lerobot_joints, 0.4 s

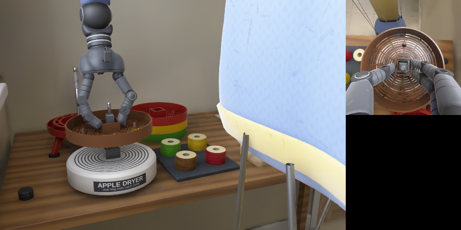R joints 99 3 -115 92 -64 28 97, 631 166 157, -34 4 -94, 13 99 -1, 38, tips 0 -31 176, 15 29 178, -15 30 178. Torso joints 769. Base. Camera -141 389 400, 85 -44 -28, -46 -89 0
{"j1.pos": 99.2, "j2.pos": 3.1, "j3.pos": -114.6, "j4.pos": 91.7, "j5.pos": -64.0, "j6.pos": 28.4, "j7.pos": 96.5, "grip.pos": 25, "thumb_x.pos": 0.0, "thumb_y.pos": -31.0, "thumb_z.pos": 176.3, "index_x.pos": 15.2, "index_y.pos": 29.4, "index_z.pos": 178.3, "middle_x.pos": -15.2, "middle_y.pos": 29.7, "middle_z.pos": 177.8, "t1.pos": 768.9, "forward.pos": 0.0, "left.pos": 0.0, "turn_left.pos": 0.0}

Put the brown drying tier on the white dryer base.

{"j1.pos": 96.5, "j2.pos": 2.7, "j3.pos": -115.7, "j4.pos": 90.4, "j5.pos": -63.1, "j6.pos": 26.0, "j7.pos": 95.7, "grip.pos": 15, "thumb_x.pos": 0.0, "thumb_y.pos": -19.3, "thumb_z.pos": 173.0, "index_x.pos": 15.2, "index_y.pos": 20.5, "index_z.pos": 175.5, "middle_x.pos": -15.2, "middle_y.pos": 21.6, "middle_z.pos": 175.4, "t1.pos": 769.0, "forward.pos": 0.0, "left.pos": 0.0, "turn_left.pos": 0.0}
